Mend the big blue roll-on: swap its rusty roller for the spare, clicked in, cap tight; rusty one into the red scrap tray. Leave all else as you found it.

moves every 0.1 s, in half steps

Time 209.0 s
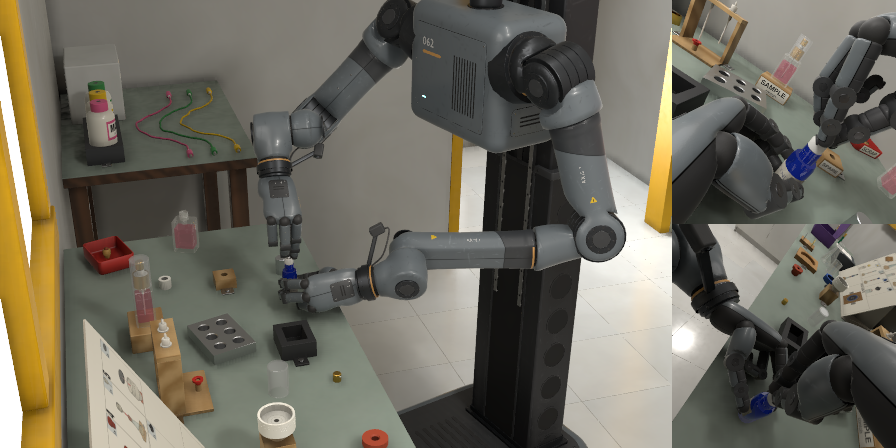C525 R470695636500600499517499401000t516544622i524551625m506547623r487540564e478671745 L471713634433534566570501571019t517475623i525438625m506439624r486457556e608687634

R496526502t502508497i499492497m500498499r500501498
R497530504t501503499i500495498m500501500r500501500
R496534505r500500501 L500506500
R496502497500500500500m500501501r500500502 L496502497
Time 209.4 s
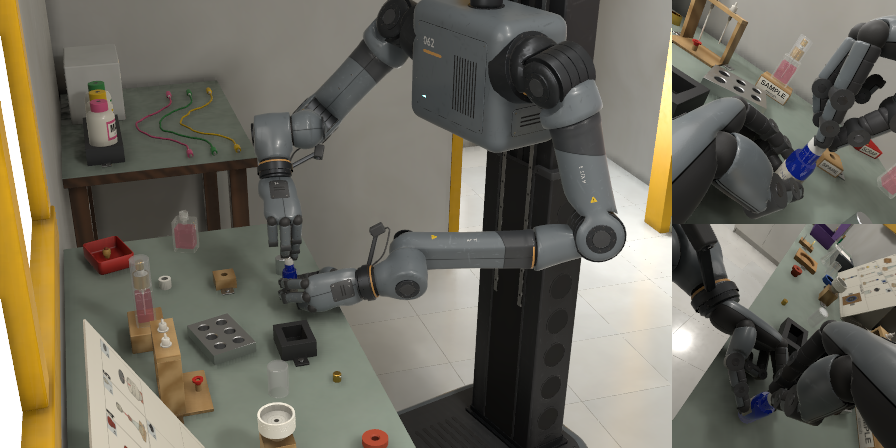C525 R470695636500600498517498401000t517542623i524551625m506547622r487541562e478672745 L471713634433534566570501571019t517475623i525438625m506439624r486457556e607687634

R496502497502500499500
L499502498500500500500
hold
hold
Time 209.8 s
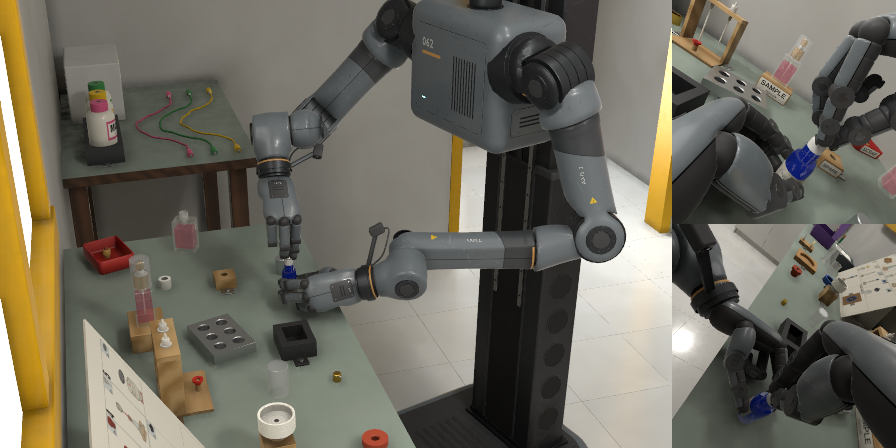C525 R470695635500600498517498401000t517542623i524551625m506548623r487541563e478671745 L471713634433534566570501571019t517475623i525438625m506440624r486457556e608687634

R500498500503502501500
R502494499504502500500t500500499i500500499m500504501r500499501
R504494498t500491500i501509500m500512501r500499502
Rt500486501i501514501m500517501r500499503
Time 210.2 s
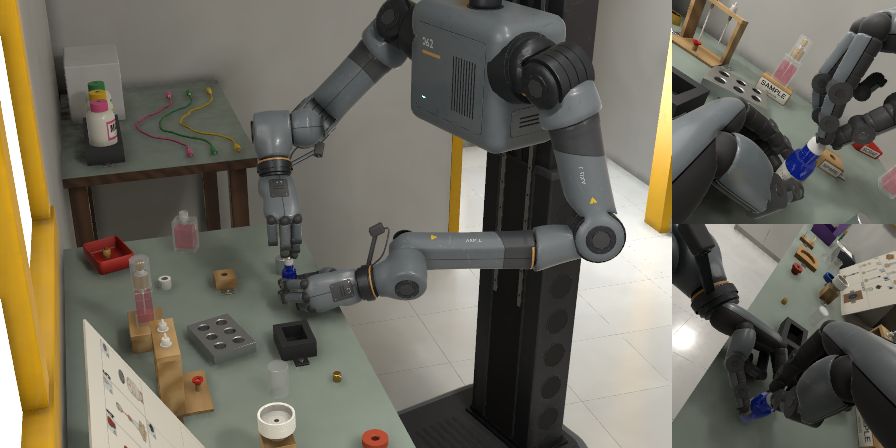C525 R470694635500600500516500401000t517541623i524552625m506550624r487540564e478671744 L471713634433534566570501571019t517475623i525438625m506440624r486457556e608687634

R500502500t500487501i501513500m500516501
R499506498
R499512498m500503500
R499514498
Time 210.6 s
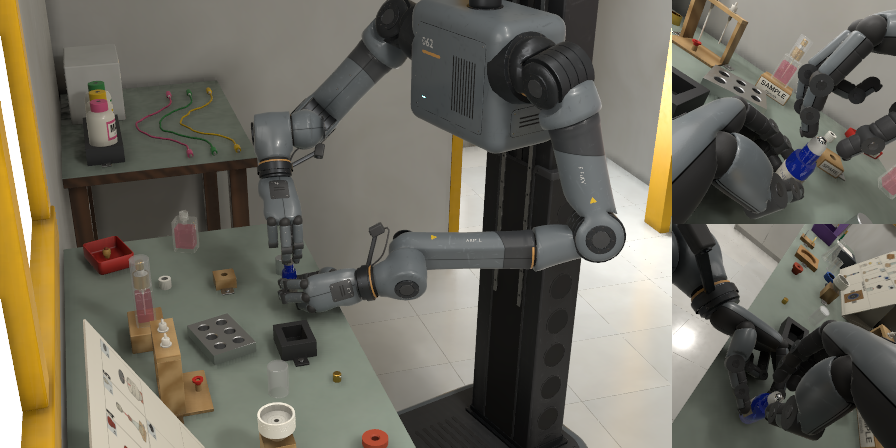C525 R470695635500600500516500401024t517527623i525566625m506568625r487540567e478671744 L471713634433534566570501571019t517475623i525438625m506440624r486457556e608687634

R499516498i500501500
R499514498
R500512500
R500510500
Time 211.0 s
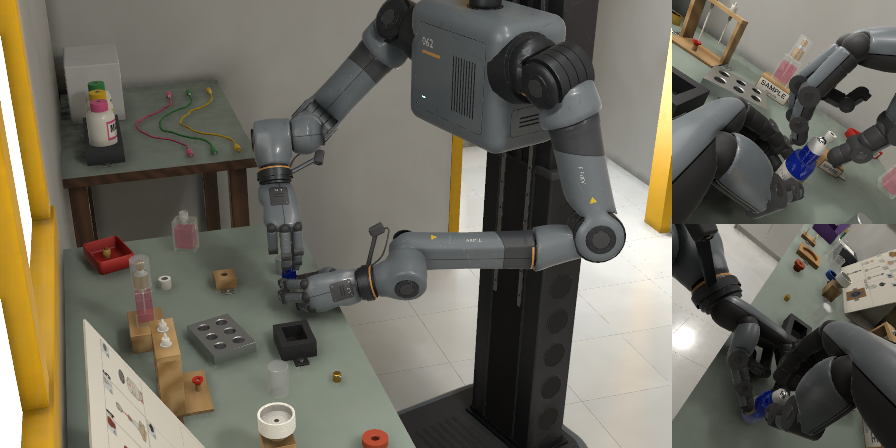C525 R470698635500600500516500401024t517527623i525567625m506568625r487540567e479672744 L471713634433534566570501571019t517475623i525438625m506440624r486457556e608687634

R500506500
hold
hold
Rt500505500i500495500m500495500
hold
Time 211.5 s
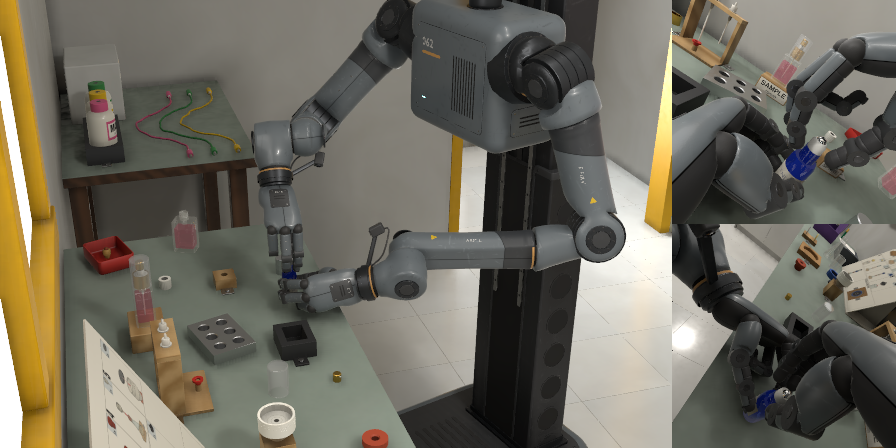C525 R470699635500600500516500401022t517528623i525566625m506567625r487540567e479672744 L471713634433534566570501571019t517475623i525438625m506440624r486457556e608687634

Ri500495500m500495500
Rt500504500i500495500m500495500
Rt500504500i500495500m500495500
Rt500499500i499495500m500495500
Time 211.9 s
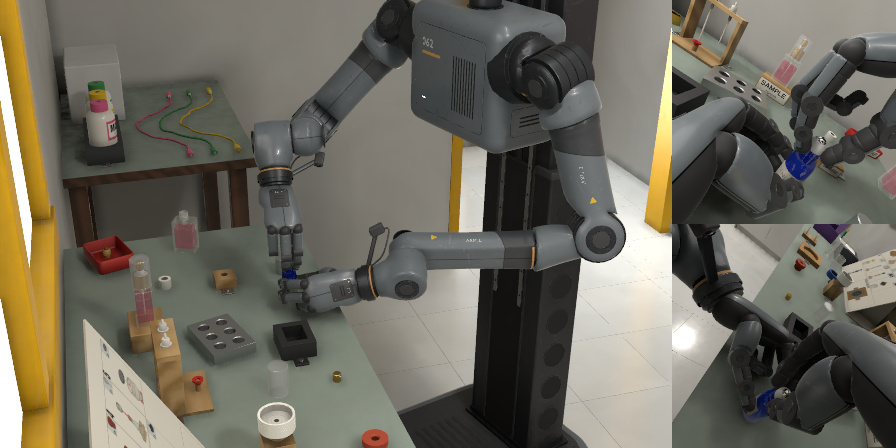C525 R470699635500600500516500401011t517532624i525559625m506560625r487540567e479672744 L471713634433534566570501571019t517475623i525438625m506440624r486457556e608687634

Ri499494500m500499500
Ri499494500
Rt500504499i500499499m500498499
Rt501509498i500498498m500495498r500501499
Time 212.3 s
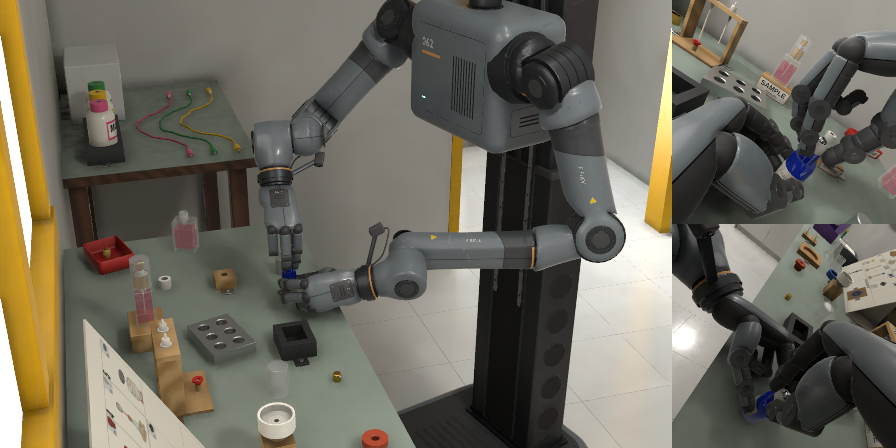C525 R470699635500600500516500401010t516530624i524555625m506559625r487540567e479672744 L471713634433534566570501571019t517475623i525438625m506440624r486457556e608687634

Rt501510498r500500497
Rt501510498i500496499m500495498
Rr500500497
Rm500494498r500500497
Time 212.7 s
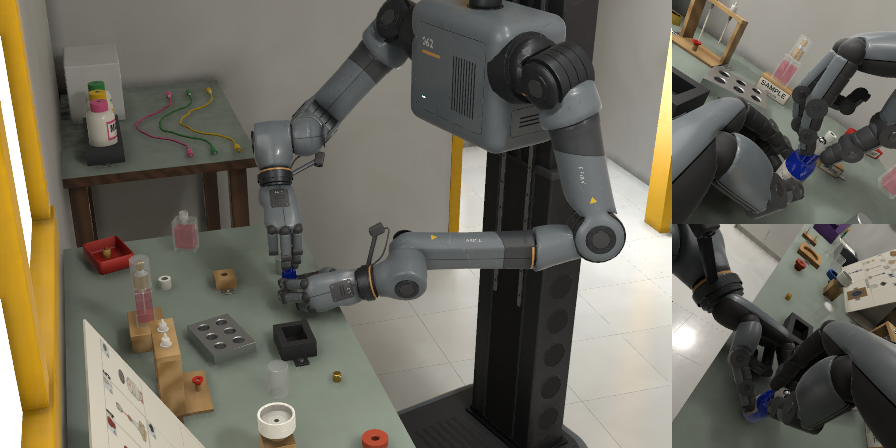C525 R470699635500600500516500401008t517533624i524556625m506558625r487540563e479672744 L471713634433534566570501571019t517475623i525438625m506440624r486457556e608687634

R500498500i500496498r500500497
Rr500500497
R500496500
Rt501509497r500501497
